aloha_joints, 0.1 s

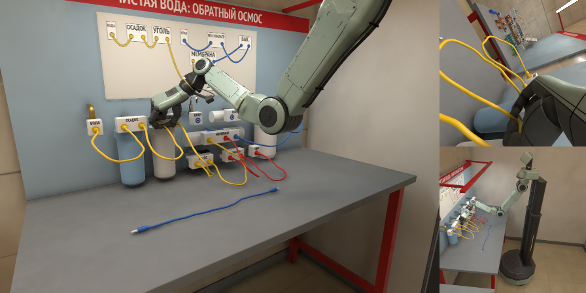R joints 8 28 90 37 -84 -82, 740 36 232, 47 -6 -88, 28 96 9, 0, tips 23 44 127, 26 63 129, 8 52 79, -14 49 71. Torso joints 733. Base. Camera -40 609 396, 64 -73 -24, -76 -65 -1
[0.141, 0.488, 1.566, 0.650, -1.466, -1.434, 0.00, 0.023, 0.044, 0.127, 0.026, 0.063, 0.129, 0.008, 0.052, 0.079, -0.014, 0.049, 0.071, 0.733, 0.000, 0.000, 0.000]

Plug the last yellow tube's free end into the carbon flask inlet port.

[0.150, 0.529, 1.498, 0.654, -1.442, -1.457, 0.00, 0.026, 0.068, 0.113, 0.030, 0.041, 0.114, 0.008, 0.053, 0.077, -0.014, 0.050, 0.069, 0.733, 0.000, 0.000, 0.000]
